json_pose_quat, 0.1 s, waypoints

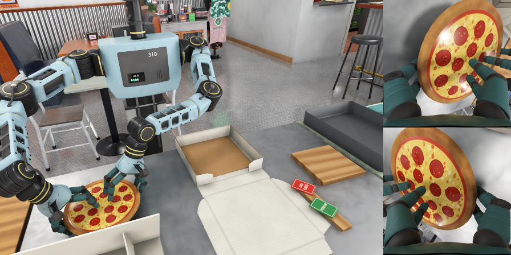R 530 -305 53, -16 44 -89, 29 -84 -46, 83, tips 18 -46 131, 19 53 130, -19 53 130, -19 -46 131. L 488 -180 52, 16 -44 -89, 29 -84 46, 83, tips 19 47 131, 19 -52 130, -19 -54 130, -19 47 131. Base. Camera 1127 -134 622, -83 26 -50, 33 94 -5
{"right": {"position": [0.530, -0.305, 0.053], "rotation": [0.235, -0.957, -0.164, 0.041], "gripper": 0.083, "thumb": [0.018, -0.046, 0.131], "index": [0.019, 0.053, 0.130], "middle": [-0.019, 0.053, 0.130], "ring": [-0.019, -0.046, 0.131]}, "left": {"position": [0.488, -0.180, 0.052], "rotation": [0.235, 0.957, 0.164, 0.041], "gripper": 0.083, "thumb": [0.019, 0.047, 0.131], "index": [0.019, -0.052, 0.130], "middle": [-0.019, -0.054, 0.130], "ring": [-0.019, 0.047, 0.131]}, "base": [0.000, 0.000, 0.000]}

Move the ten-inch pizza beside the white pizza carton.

{"right": {"position": [0.534, -0.299, 0.087], "rotation": [0.238, -0.956, -0.165, 0.042], "gripper": 0.067, "index": [0.019, 0.042, 0.132], "middle": [-0.019, 0.042, 0.132]}, "left": {"position": [0.483, -0.186, 0.087], "rotation": [0.237, 0.957, 0.163, 0.040], "gripper": 0.067, "index": [0.019, -0.043, 0.132], "middle": [-0.019, -0.041, 0.132]}, "base": [0.000, -0.001, 0.000]}
